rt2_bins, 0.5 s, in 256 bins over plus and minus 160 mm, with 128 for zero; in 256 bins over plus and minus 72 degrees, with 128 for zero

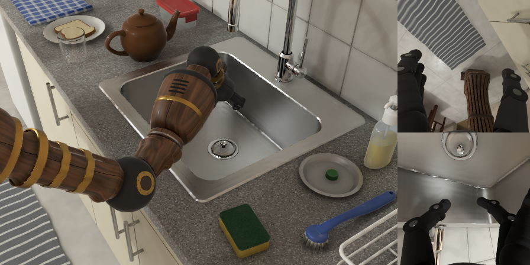R 692 -539 169, 54 -13 -83, 25 97 2, 43, tips 0 -31 145, 23 101 131, 0 30 147, -23 103 129. L 699 236 241, 0 0 -100, 0 -100 0, 126, tips 0 76 145, 23 -74 147, 0 -74 147, -23 -74 147. Camera -299 -688 900, 75 17 -64, 21 -98 -1

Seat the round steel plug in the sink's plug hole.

0 131 128 174 128 115 115 166 128 128 128 128 128 128 128 128 128 128 128 128 128 128 128 128 128 128 0 128 128 128 128 128 128 128 128 128 128 128 128
